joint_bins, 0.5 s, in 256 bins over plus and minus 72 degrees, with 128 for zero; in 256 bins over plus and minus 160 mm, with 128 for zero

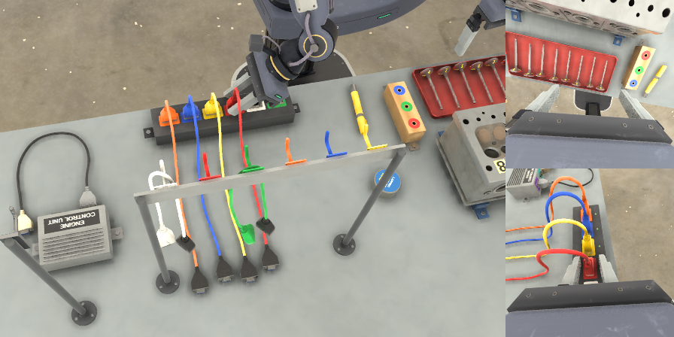R joints -2 25 -12 118 -73 65 141, 367 -421 64, -9 -70 -71, -99 13 0, 33. L joints -28 28 -5 88 -17 73 30, 459 86 173, 0 0 -100, 0 -100 0, 110. Torso joints 490. Camera 951 -646 953, -42 21 -88, 35 94 5

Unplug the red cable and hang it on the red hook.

128 128 128 128 128 128 128 0 128 128 128 128 128 128 128 255 128
